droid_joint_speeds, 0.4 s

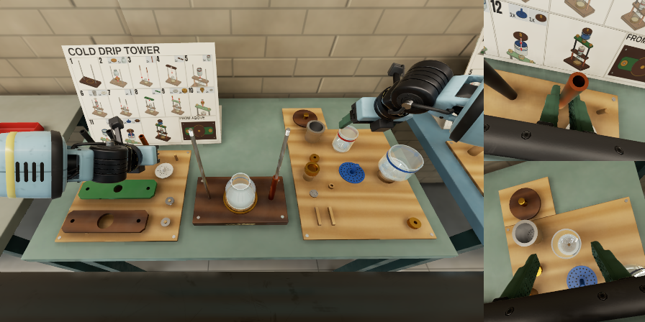R joints 110 55 -98 97 -114 60 -130, 607 -321 134, 44 1 -90, 0 -100 -1, 76. L joints 110 49 -122 106 18 -49 99, 584 275 47, 71 0 -71, 1 -100 1, 14. Torso joints 420. Base. Head 0 55. Camera 179 0 569, 57 0 -82, 0 -100 0

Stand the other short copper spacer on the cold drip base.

[0.00, 0.00, 0.00, 0.00, 0.00, 0.00, 0.00, 0.31, 0.42, 0.14, 0.01, 0.37, 0.41, -0.21, -0.24, 1.00, -0.001, 0.000, 0.000, 0.000, 0.00, 0.00]
